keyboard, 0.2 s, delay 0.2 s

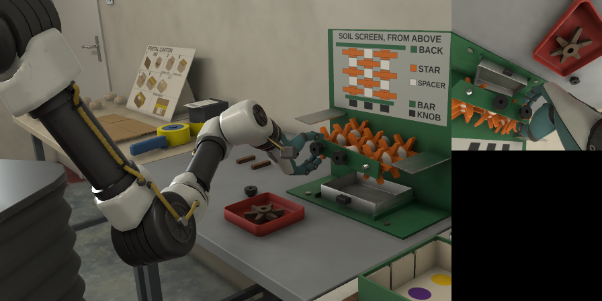R 167 346 1069, 82 0 57, -17 95 25, 43, tips 15 18 124, 24 75 126, 6 76 125, -10 41 58, -22 40 52. Base. Camera 480, -2 30 95, 100 8 0

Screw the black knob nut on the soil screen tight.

> a2 r8 w2 k1 l1 z3 ring 0 1 2 little 1 -1 4
